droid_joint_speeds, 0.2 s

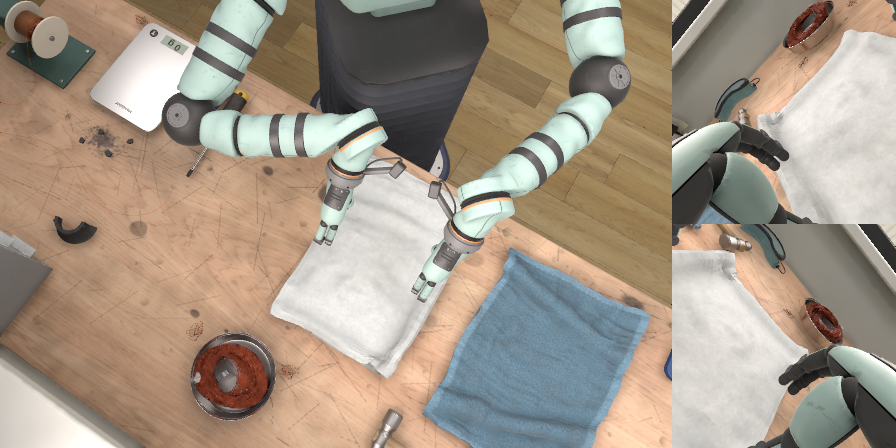R joints 48 56 -47 128 92 -147 163, 447 -242 73, 0 0 -100, 75 -66 0, 62, tips 13 2 105, 18 77 106, 3 77 106. L joints 79 16 -61 68 74 -68 42, 577 -103 71, -1 -1 -100, -73 69 0, 63, tips 12 -1 105, 18 -76 105, 3 -77 105. Torso joints 231. Camera 732 -307 1040, -28 6 -96, 23 97 0

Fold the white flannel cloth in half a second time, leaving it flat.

[-0.10, -0.06, -0.12, -0.10, -0.43, 0.30, -0.22, 0.23, 0.000, 0.000, 0.000, 0.000, 0.000, 0.000, 0.000, 0.000, 0.000, -0.09, -0.06, -0.04, -0.11, -0.11, 0.15, -0.09, 0.22, 0.000, 0.000, 0.000, 0.000, 0.000, 0.000, 0.000, 0.000, 0.000, -0.001]
